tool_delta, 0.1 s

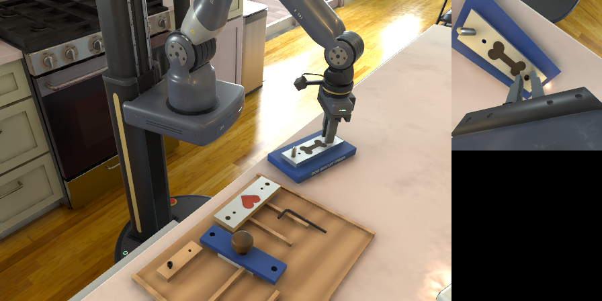R 258 557 830, 0 100 1, -9 -1 100, 18. Base. Camera 609, 0 59 81, 100 0 0

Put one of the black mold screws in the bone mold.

R499500500499500453506 B500500500
